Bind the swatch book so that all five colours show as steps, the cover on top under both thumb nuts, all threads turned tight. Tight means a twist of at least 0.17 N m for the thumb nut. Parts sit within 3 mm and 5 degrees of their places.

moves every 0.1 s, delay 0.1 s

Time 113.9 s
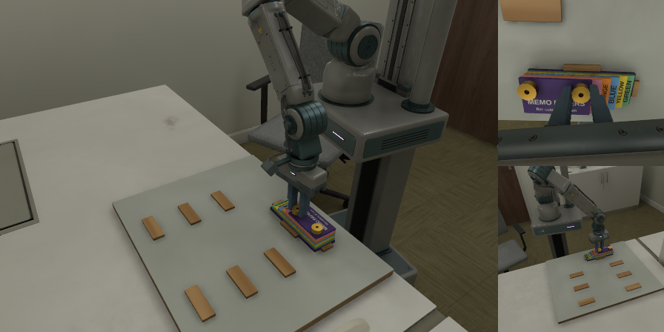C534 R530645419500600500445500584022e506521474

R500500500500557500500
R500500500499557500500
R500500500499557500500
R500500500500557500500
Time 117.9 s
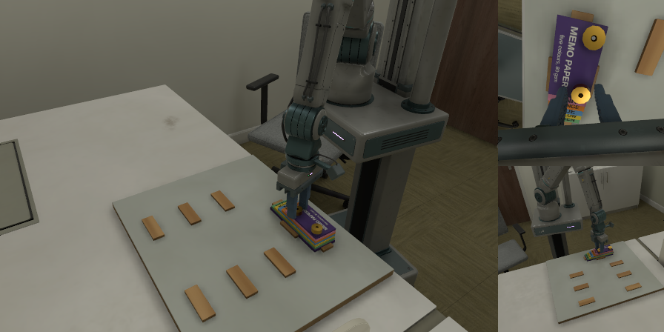C534 R530646419500600500441500419035e548507452

R500500500500443501500
R500500500500443500500
R500500501501444500500e478502511
R500500501501444500500
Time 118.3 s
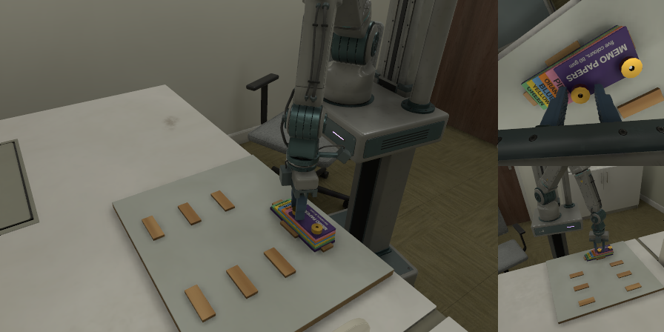C534 R530646418500600500521499402035e541508456

R500500500500444500500
R500500500500444500500
R500500500500444501500
R500499500500443501500
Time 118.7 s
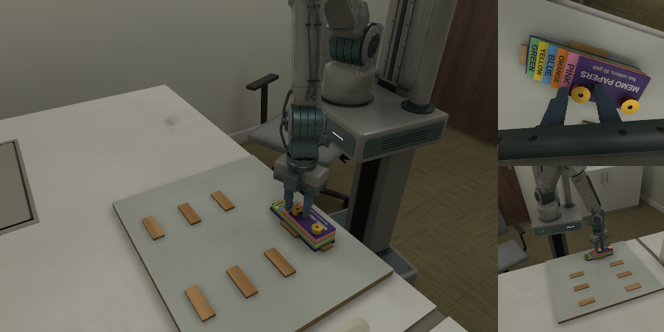C534 R530646419501600500586500449035e532509460

R500499500500443500500
R500500501500444500500
R500501501500444500500
R500500500500444501500
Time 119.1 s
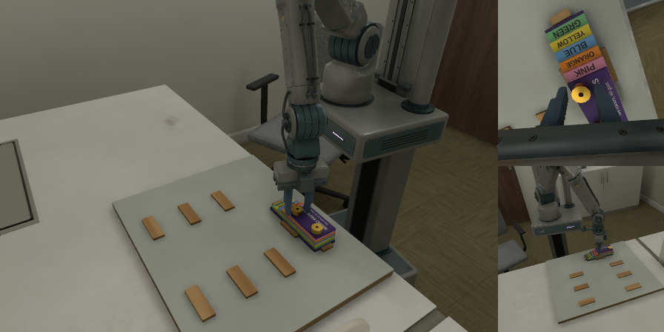C534 R530645419500600500596500529035e524511464

R500500500500444501500
R500500500501443501500
R500500500501443500500e477514511
R500500500500444500500
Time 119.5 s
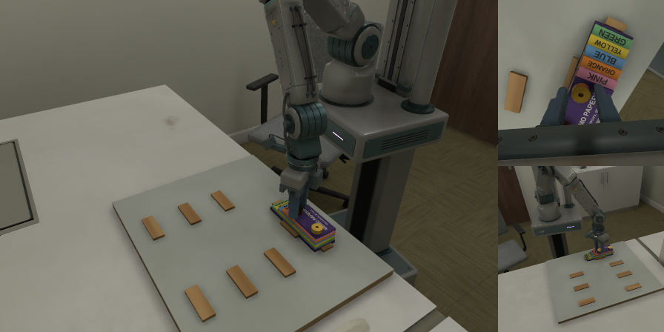C534 R530645419500600500543500590035e516515468

R500500501500444500500
R500500500500443500500
R500500500500443500500
R500500500500443500500e483515509
